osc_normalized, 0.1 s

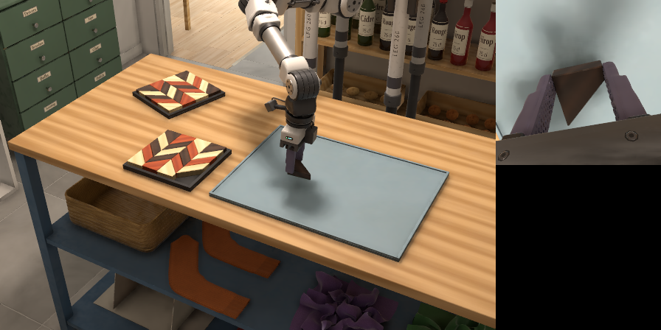R 819 142 72, 0 -8 -100, -100 -9 1, 48. Base. Camera 2057 756 1009, -71 -43 -56, -51 86 -2

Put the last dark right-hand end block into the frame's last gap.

[0.061, -0.112, 0.009, -0.017, 0.015, 0.173, 0.31, 0.000, 0.000, 0.000]
